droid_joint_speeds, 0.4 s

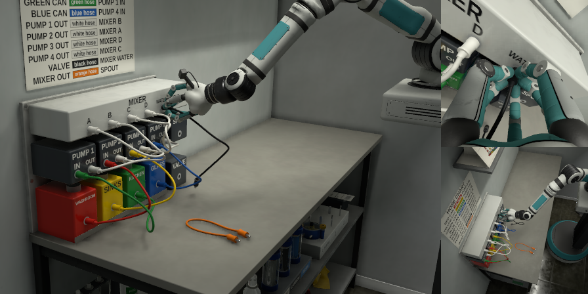R joints -40 53 86 62 -42 69, 753 393 301, 93 1 -36, -10 -95 -28, 14, tips 0 -15 144, 14 -4 143, 8 11 143, -9 14 144, -17 -7 145. Torso joints 878. Base. Camera -110 1666 641, 45 -84 -29, -88 -48 3

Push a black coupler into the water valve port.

[0.00, 0.00, 0.00, 0.00, 0.00, 0.00, 0.94, 0.000, 0.000, 0.000, 0.000, 0.000, 0.000, 0.000, 0.000, 0.000, 0.000, 0.000, 0.000, 0.000, 0.000, 0.000, 0.000, 0.000, 0.000, 0.000]
